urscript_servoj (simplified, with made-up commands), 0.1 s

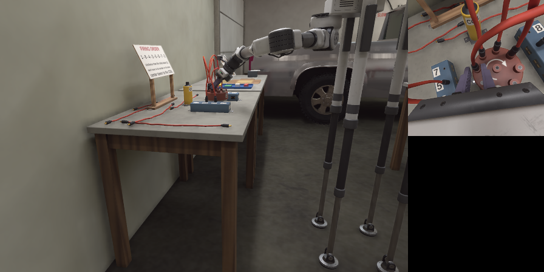R joints -62 89 100 123 -47 -58 -63, 786 -25 916, 66 -13 -74, -20 -98 0, 24. Torso joints 664. Base. Camera 450 1411 1102, 26 -92 -31, -96 -26 -3
servoj([-1.0833, 1.5531, 1.7394, 2.1507, -0.8120, -1.0185, -1.1056])
rq_move(200)
set_torso([0.664])
set_base([0.000, 0.000, 0.0000])

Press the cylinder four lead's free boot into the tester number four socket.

servoj([-1.0849, 1.5836, 1.7257, 2.2043, -0.8341, -1.0759, -1.1649])
rq_move(154)
set_torso([0.663])
